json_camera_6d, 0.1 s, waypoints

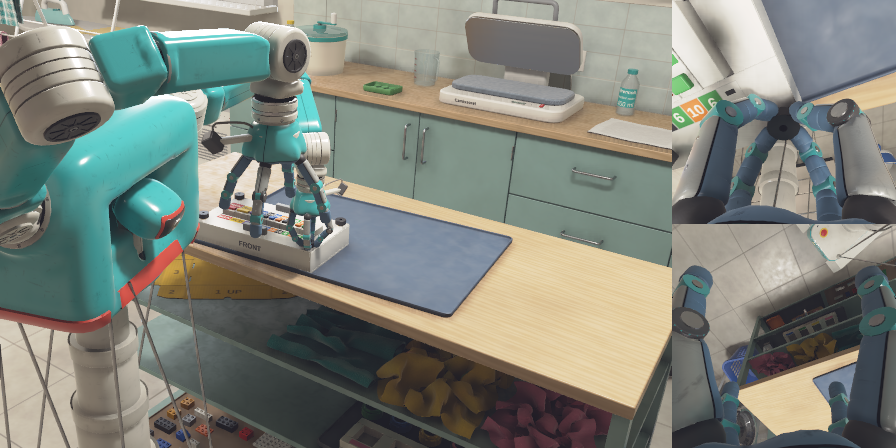R -85 -21 1001, -4 91 41, 25 -38 89, 126, tips 0 -73 123, 72 0 123, 0 72 123, -72 0 123. L -58 40 1591, -3 91 41, 99 8 -10, 18, tips 0 15 122, 16 0 122, 0 -16 122, -16 0 122. Base. Camera 756, 4 -91 -40
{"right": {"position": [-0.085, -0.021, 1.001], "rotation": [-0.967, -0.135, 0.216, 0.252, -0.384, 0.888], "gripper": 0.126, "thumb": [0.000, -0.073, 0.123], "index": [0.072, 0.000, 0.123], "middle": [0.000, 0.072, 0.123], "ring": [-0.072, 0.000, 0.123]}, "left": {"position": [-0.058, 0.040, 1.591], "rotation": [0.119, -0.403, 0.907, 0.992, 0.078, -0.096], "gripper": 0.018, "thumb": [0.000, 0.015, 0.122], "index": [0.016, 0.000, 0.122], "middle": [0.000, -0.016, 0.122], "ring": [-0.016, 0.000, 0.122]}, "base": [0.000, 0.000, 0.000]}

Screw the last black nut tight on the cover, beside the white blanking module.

{"right": {"position": [-0.085, -0.021, 1.001], "rotation": [-0.967, -0.134, 0.217, 0.252, -0.384, 0.888], "gripper": 0.126, "thumb": [0.000, -0.073, 0.123], "index": [0.072, 0.000, 0.123], "middle": [0.000, 0.072, 0.123], "ring": [-0.072, 0.000, 0.123]}, "left": {"position": [-0.059, 0.038, 1.591], "rotation": [0.883, -0.166, 0.439, 0.469, 0.376, -0.799], "gripper": 0.003, "thumb": [0.000, -0.011, 0.103], "index": [-0.019, 0.000, 0.093], "middle": [0.000, 0.018, 0.094], "ring": [0.020, 0.000, 0.091]}, "base": [0.000, 0.000, 0.001]}
